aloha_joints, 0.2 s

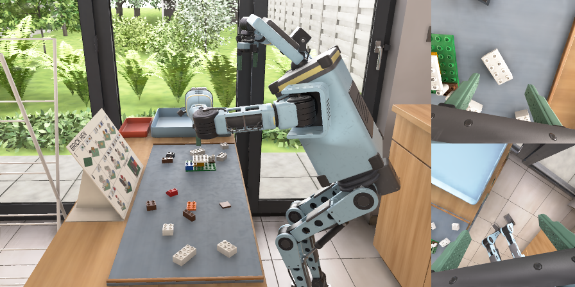R joints 153 55 -87 99 -67 115 -109, 459 -320 1111, 0 0 -100, -38 -93 0, 110. L joints 111 23 -80 90 81 -96 82, 544 91 836, 0 0 -100, 29 -96 0, 75. Torso joints 337. Base. Camera -136 1547 1446, 36 -86 -36, -92 -38 0
[1.946, 0.406, -1.392, 1.565, 1.407, -1.674, 1.435, 0.68, 2.664, 0.967, -1.516, 1.722, -1.162, 2.004, -1.899, 1.00, 0.337, 0.000, 0.000, 0.000]

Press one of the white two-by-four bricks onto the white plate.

[1.944, 0.416, -1.399, 1.559, 1.406, -1.664, 1.184, 0.68, 2.664, 0.967, -1.516, 1.722, -1.162, 2.004, -1.899, 1.00, 0.337, 0.000, 0.000, 0.000]
